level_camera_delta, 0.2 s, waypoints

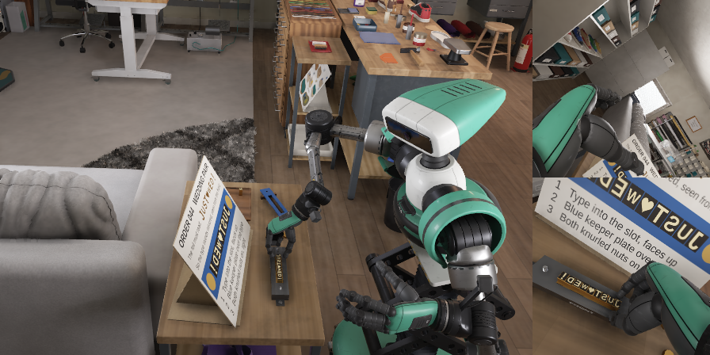R 94 991 1126, 1 98 -19, -100 0 -2, 13, tips 15 27 124, 15 65 126, 7 43 73, -10 40 65, -21 39 59. L 220 652 676, -71 -11 69, 70 -1 71, 96, tips 15 12 123, 21 -106 124, 4 -106 125, -13 -107 122, -28 -104 102. Base. Camera 1029, 3 54 84, 100 -6 0

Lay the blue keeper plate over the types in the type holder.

R500475501500500500498t500502500i500500500m500501501r500500500l500500500 L500500500500500500500 B500500500
